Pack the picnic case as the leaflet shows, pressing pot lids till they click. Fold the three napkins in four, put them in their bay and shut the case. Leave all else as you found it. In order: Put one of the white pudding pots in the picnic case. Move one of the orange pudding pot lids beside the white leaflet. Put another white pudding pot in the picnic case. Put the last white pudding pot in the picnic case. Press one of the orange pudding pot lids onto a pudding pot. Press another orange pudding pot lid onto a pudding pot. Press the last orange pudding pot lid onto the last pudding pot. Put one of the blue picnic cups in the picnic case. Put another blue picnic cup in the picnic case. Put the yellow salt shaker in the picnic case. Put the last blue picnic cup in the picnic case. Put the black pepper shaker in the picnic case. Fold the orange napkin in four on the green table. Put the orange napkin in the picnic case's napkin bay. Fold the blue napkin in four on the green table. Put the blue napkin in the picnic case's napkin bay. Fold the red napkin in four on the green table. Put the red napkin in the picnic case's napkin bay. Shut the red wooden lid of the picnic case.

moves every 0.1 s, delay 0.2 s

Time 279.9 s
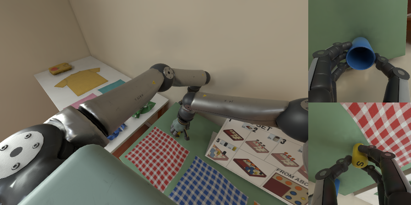C546 R538658333498600508403500476029t500476644i523506646m500524647r477506646e585550281 L560654378500600500455500589050t500536645i523476646m500468646r477479646e506556330 E532546

R500485497e503488498 L499486498
R501479493 L498481497e499494501
R504474489500499500500 L496479495e497493503
R508472482500496500500 L493479492e491489508
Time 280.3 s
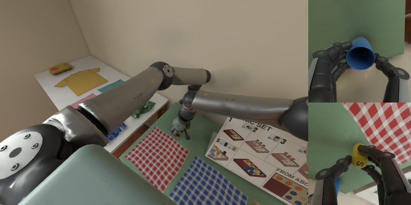C546 R538654332498600508403500476029t500476644i523505645m500523646r477506646e586545279 L560650378500600500455500589050t500536645i523476646m500468646r477479646e505552331 E532546

R512474475500495500500 L490480489
R515475467500494500500 L485481484500499500500
R519475462500492500500t500509497m500493498 L482478480500498500500
R521477461499492500500i500499499 L478478476500497500500e469478512
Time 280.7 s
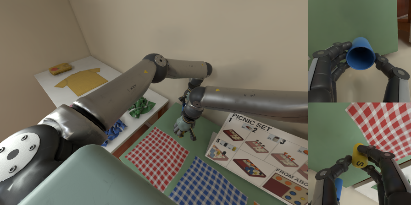C546 R542643324498600509404500471029t500476644i523505645m500523646r477506646e597536273 L557643375500600500454500589050t500536645i523476646m500468646r477479646e495545336 E532546

R524479461499492500500t500510497i500498499m500492498r500495498 L475479472500497500500e467477510
R529486464500493500500t500511497m500491498r500494498 L474481469499497500500e468484509
R535492466500494500500i500497499 L477483465499497501500
R538497468499494500500t500509498i500498500m500492498r500495498 L483489461499497501500
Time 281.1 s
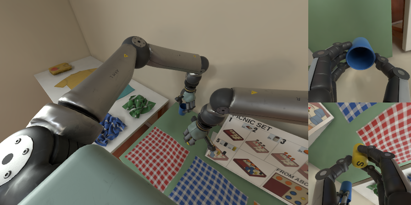C546 R553633307497600508409500459029t500477644i523505645m500523646r477506646e611529260 L548633364500600501451500587050t500536645i523476646m500468646r477479646e478535342 E532546

R539498468499494500500t500507498i500499500r500496498e529497461 L488493456499497500500e487492501
R539498468499495500500e527497459 L492497453500497500500e493493500
R539497467500495499500e526499456 L493498451500497500500e499496499
R538498468500495499500e523502454 L495499451499496500500e505490496
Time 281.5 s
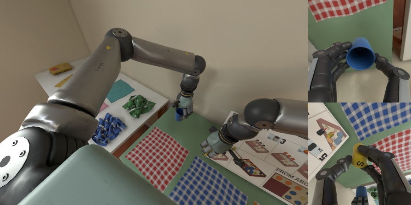C546 R569632293495600508413500452029t500477645i523505646m500523647r477505646e625527242 L541629347500600500447500585050t500536645i523476646m500468646r477479646e471531343 E532546

R538498468499495500500e520504452 L495499451499496500500e509490495
R539498468499495500500e518505450 L498499452500497501500e513497496
R539498469500495499500e515506449 L503499452500497500500e519501495
R536498471500495499500e510508453 L511500454499497500500e527502493
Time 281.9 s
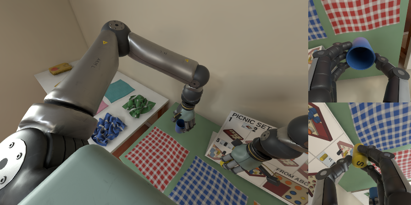C546 R587631280494600507417499445029t500477645i523505646m500523647r477505646e635529220 L539629325500600500442500581050t500536645i523476647m500468646r477479646e474528342 E532546

R532498472499495499500r500497499e507509457 L518500458499497500500e533502489
R527498477499496499500e504508465 L522499462
R522498482500497499500e502507471 L522499466500498500500
R515498486500498499500 L518499472
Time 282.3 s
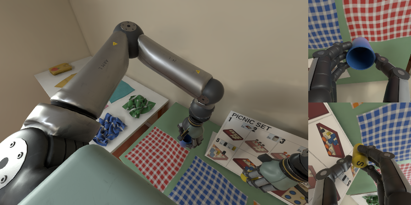C546 R602630268494600507421499439029t500477645i523505646m500523647r477506646e638533200 L545629306500600500438500579050t500536645i523476647m500468646r477479646e487528337 E532546

R509498491 L514500478499499500500
R504499495499499500500 L510499484499499499500
R500499499 L506499490
L503499495
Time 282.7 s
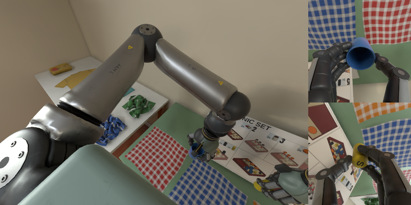C546 R608630263494600507423500437029t500477645i523505646m500523647r477506647e638535193 L553629295499600500437500577050t500536645i523476647m500468646r477479646e497529333 E532546

L500499498
hold
hold
hold
